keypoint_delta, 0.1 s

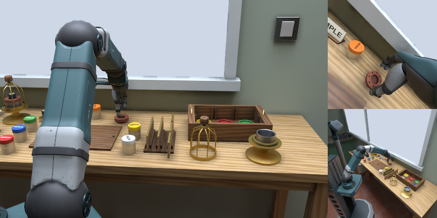R -177 464 1129, 0 100 0, 6 0 100, 71, tips 15 4 125, 24 90 126, 7 90 125. Camera 516, 0 38 92, 100 1 0

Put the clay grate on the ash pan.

R500502500500501495501501504t500500500i500500500m500500500
